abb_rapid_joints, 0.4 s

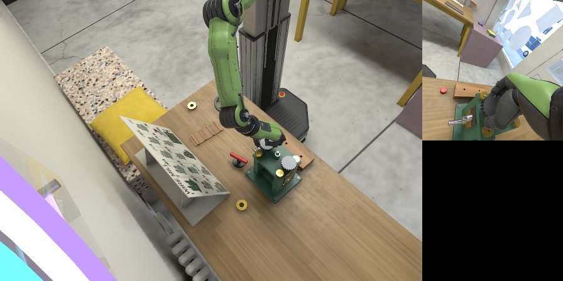R joints -53 111 65 56 64, 426 -535 215, 4 -3 -100, 56 83 0, 41, tips 13 19 124, 24 75 126, 6 75 125, -10 40 61. Torso joints 834. Base. Camera 731 -906 1071, -45 24 -86, 63 77 -11
MoveAbsJ [-53.3,110.8,65.0,55.7,63.5], vmax, fine, tool0;
g_MoveTo 40.6;
Set_thumb [13.1,19.3,124.3];
Set_index [23.8,74.7,125.6];
Set_middle [6.2,75.1,125.5];
Set_ring [-9.8,40.4,60.7];
Set_torso [834.3];
Set_base [0.0,0.0,0.0];

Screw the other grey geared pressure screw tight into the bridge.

MoveAbsJ [-53.0,110.5,64.8,54.1,73.4], vmax, fine, tool0;
g_MoveTo 25.7;
Set_thumb [18.5,45.1,117.2];
Set_index [21.9,60.7,122.8];
Set_middle [6.1,61.3,121.5];
Set_ring [-9.8,40.9,58.0];
Set_torso [833.1];
